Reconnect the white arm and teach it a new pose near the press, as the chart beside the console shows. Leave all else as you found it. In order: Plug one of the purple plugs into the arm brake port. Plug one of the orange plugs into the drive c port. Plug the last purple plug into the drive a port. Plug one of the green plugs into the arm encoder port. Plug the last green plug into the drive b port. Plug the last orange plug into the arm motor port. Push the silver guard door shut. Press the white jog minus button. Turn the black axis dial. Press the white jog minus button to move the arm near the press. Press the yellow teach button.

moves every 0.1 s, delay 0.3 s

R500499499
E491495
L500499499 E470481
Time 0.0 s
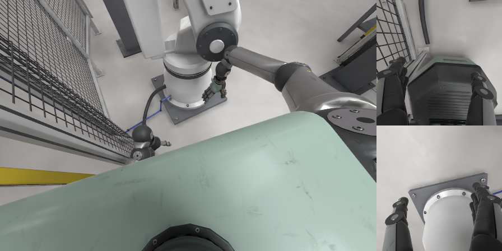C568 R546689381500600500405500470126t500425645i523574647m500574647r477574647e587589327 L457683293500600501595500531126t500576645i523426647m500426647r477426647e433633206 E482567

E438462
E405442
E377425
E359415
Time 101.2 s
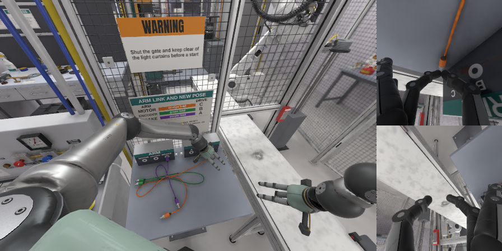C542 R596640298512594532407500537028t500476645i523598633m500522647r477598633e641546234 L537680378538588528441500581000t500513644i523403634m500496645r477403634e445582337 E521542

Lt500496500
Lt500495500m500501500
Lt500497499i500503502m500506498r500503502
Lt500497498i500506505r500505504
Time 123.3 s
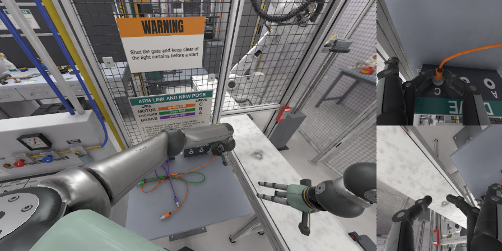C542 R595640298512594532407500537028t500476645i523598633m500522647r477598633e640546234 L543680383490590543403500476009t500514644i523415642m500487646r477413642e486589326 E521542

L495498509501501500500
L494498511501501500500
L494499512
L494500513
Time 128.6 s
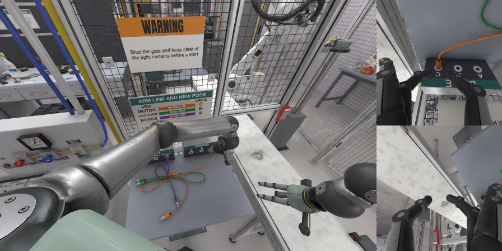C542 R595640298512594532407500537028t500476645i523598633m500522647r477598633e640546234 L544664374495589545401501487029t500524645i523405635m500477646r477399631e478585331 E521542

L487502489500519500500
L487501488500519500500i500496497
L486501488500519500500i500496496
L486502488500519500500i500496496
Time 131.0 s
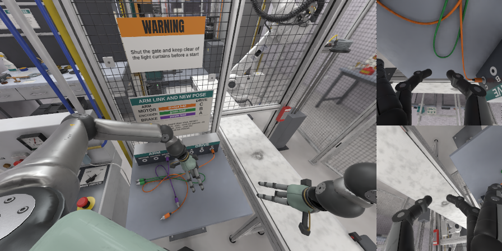C542 R596640298513594532407500537028t500476645i523598633m500522647r477598633e641546234 L513669345546589500500500600029t500524645i523397629m500477646r477397629e412577331 E521542

L488501489499519500500
L489502490500519500500
L489502489500519500500
L488501489500518500500
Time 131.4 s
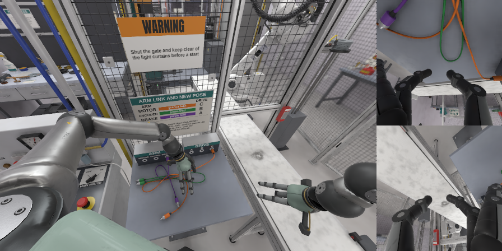C542 R596639298513594532407500537028t500476645i523598633m500522647r477598633e641546234 L508669341544589487528501596029t500524645i523397629m500477646r477397629e411575331 E521542

L488501489500518500500
L489501489499519500500
L489502489499519500500
L489502489500519500500
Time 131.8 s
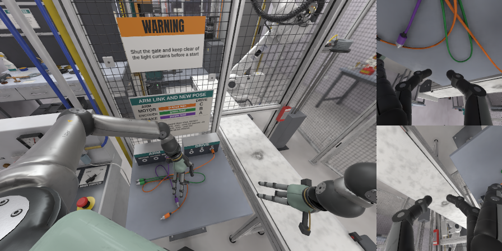C542 R596639298513594532407500537028t500476645i523598633m500522647r477598633e641546234 L503670336539589475554500584029t500524645i523397629m500477646r477397629e412573331 E521542

L489501489500518500500
L489501489500519500500
L488503488500519500500e513494506
L486505487499519500500
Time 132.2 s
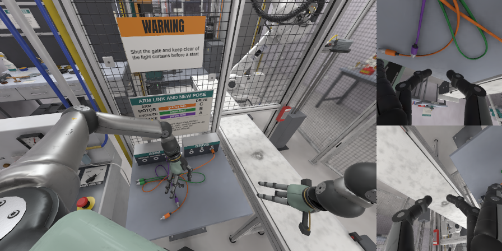C542 R596639298513594532407500537028t500476645i523598633m500522647r477598633e641546234 L498671331530589465575500566029t500524645i523397629m500477646r477397629e414571333 E521542

L483512484499515500500
L478524479500510500500
L479526479500506500500
L484520485
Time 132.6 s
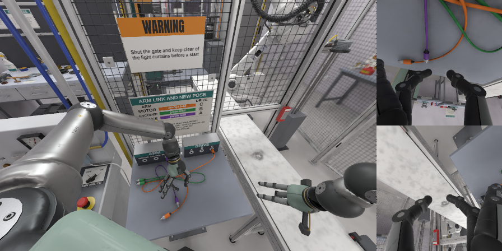C542 R596640298513594532407500537028t500476645i523598633m500522647r477598633e641546234 L493674326520588458591500542029t500524645i523397629m500477646r477397629e419570335 E521542

L491511492
hold
L500500499
hold
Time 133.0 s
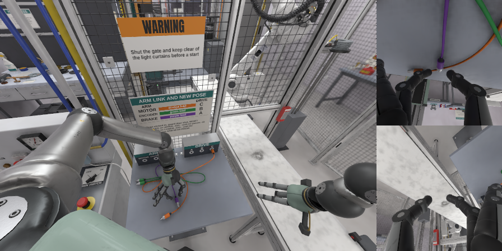C542 R596640298513594532407500537028t500476645i523598633m500522647r477598633e641546234 L485684319516588456594501535029t500524645i523397629m500477646r477397629e417574334 E521542

hold
hold
hold
L500499499
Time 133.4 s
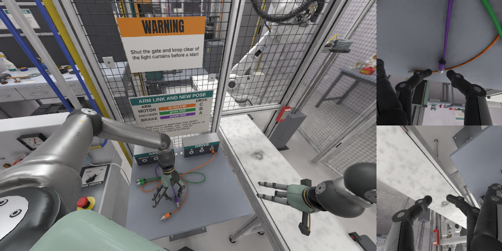C542 R596640298512594532407500537028t500476645i523598633m500522647r477598633e641546234 L485684319516588456593501536029t500524645i523397629m500477646r477397629e416575333 E521542

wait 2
L500500499
L501501498
L502503498
L502504499
L502504499500501499500
L503503498
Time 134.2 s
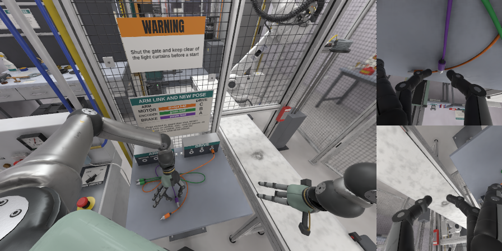C542 R596640298513594532407500537028t500476645i523598633m500522647r477598633e641546234 L485684319516588456593501536029t500524645i523397629m500477646r477397629e417575333 E521542

L502504498
L501505499
L500505499
L500505499
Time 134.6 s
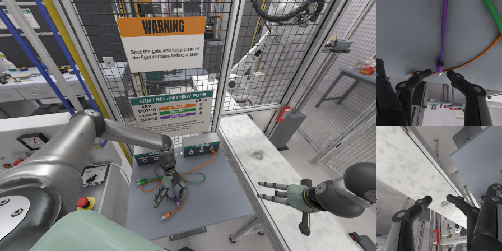C542 R596640298513594532407500537028t500476645i523598633m500522647r477598633e641546234 L486686318517588456594500535029t500524645i523397629m500477646r477397629e418576333 E521542

L499505499
L499505499
L500505500
L500505500
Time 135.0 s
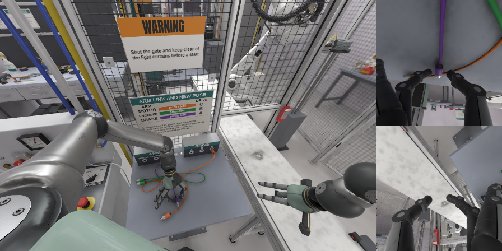C542 R596640298513594532407500537028t500476645i523598633m500522647r477598633e641546234 L487689318517588456594500535029t500524645i523397629m500477646r477397629e419578334 E521542

L499505499
L498499499
hold
Lt500501500
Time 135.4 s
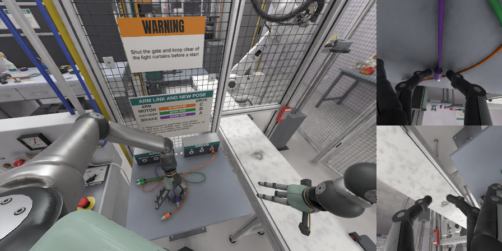C542 R596640298513594532407500537028t500476645i523598633m500522647r477598633e641546234 L487691319517588456594499535028t500523645i523397629m500477646r477397629e420579334 E521542

hold
hold
hold
L500500498
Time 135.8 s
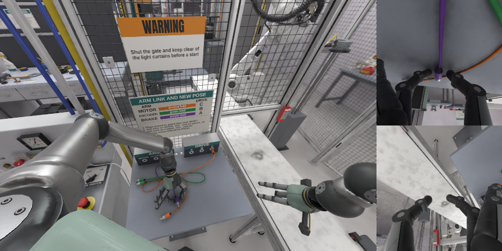C542 R596640298513594532407500537028t500476645i523598633m500522647r477598633e641546234 L487691319517588456594500535029t500524645i523397629m500477646r477397629e420579333 E521542

L500501499t500499500m500501500
Lt500496500m500504500
L499501499
Lt500496500m500504500
Lt500496500m500504500
Lt500495500m500504500
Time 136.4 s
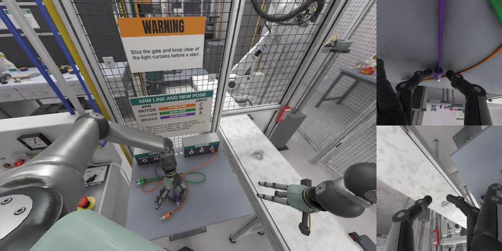C542 R596640298513594532407500537028t500476645i523598633m500522647r477598633e641546234 L487691319517588456594499535026t500523645i523397629m500479646r477397629e420579334 E521542

Lm500504500
Lt500495500m500504500
Lt500495500m500504500
Lt500499500m500501500
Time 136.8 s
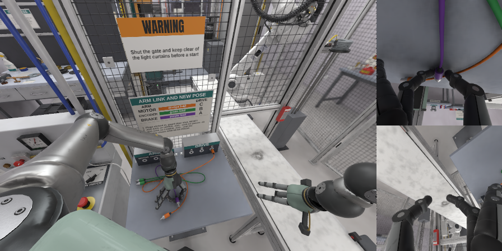C542 R596640298512594532407500537028t500476645i523598633m500522647r477598633e641546234 L487691319517588456594499535018t500519645i523397629m500484646r477397629e420579334 E521542

Lt500490496i500503503m500516493r500502502
Lt500480490i500505504m500531483r500505504
L498500498t500472485i500506505m500539474r500506505
L498493498i500506505m500537475r500506505
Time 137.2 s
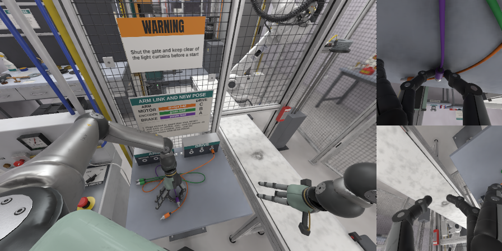C542 R596640298512594532407500537028t500476645i523598633m500522647r477598633e641546234 L487691319517588456594499535015t500518645i523397629m500485647r477397629e420579334 E521542

L499485499t500475487i500506505m500535478r500506505
L500476500t500481491i500507505m500528485r500506505
L500473500t500487495i500507505m500519491r500507505
L500482499t500488495i500507504m500518492r500506504
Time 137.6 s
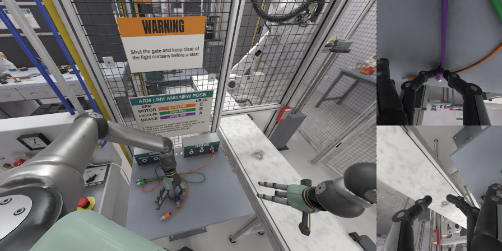C542 R596640298513594532407500537028t500476645i523598633m500522647r477598633e641546234 L487689318517588456594500535010t500516644i523404634m500488645r477403634e419578333 E521542

Li500507504
Li500507504r500503502
Li500507504r500503502
L500498500
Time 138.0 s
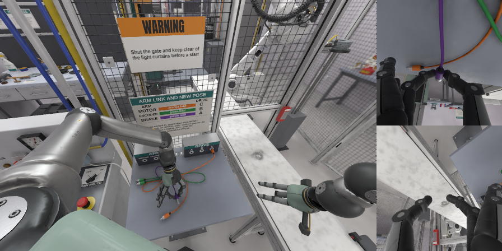C542 R596640298513594532407500537028t500476645i523598633m500522647r477598633e641546234 L487681318517588456594500535011t500516644i523412640m500487646r477411640e416573333 E521542

L501493502500498500500i500504502r500501500
L503487505501494500500
L506478510501489500500
L508472513500485500500i500502500r500503502
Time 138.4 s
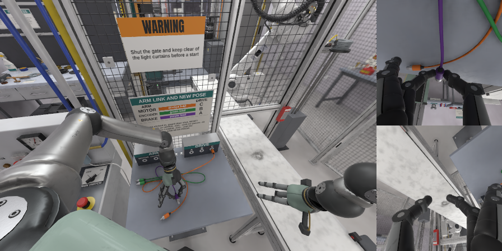C542 R596640298513594532407500537028t500476645i523598633m500522647r477598633e641546234 L487680319517588456594500535011t500516644i523419644m500487646r477414642e416573333 E521542

L508477513500483500500r500505502
L507486510500482500500
L506493509500481501500
L504498507500482501500r500503501
